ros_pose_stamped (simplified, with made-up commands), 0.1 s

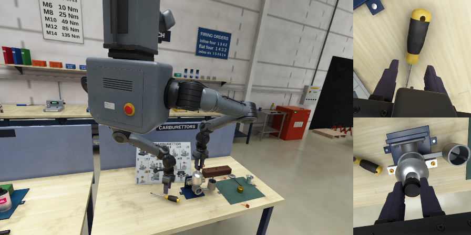R 390 -258 236, 0 0 -100, 66 -75 0, 28. L 275 -91 73, 1 -1 -100, -100 -8 -1, 46. Base. Camera -579 -428 841, 90 33 -27, 37 -93 9
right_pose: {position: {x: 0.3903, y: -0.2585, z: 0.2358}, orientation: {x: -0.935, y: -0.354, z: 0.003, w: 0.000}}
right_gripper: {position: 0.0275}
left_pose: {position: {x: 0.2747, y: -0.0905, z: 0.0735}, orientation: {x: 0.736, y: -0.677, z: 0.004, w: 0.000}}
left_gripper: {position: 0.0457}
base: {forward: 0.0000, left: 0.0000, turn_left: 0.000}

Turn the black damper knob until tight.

right_pose: {position: {x: 0.3909, y: -0.2579, z: 0.2319}, orientation: {x: -0.968, y: -0.250, z: 0.002, w: 0.001}}
right_gripper: {position: 0.0000}
left_pose: {position: {x: 0.2747, y: -0.0899, z: 0.0736}, orientation: {x: 0.736, y: -0.677, z: 0.004, w: 0.000}}
base: {forward: 0.0001, left: 0.0000, turn_left: 0.001}
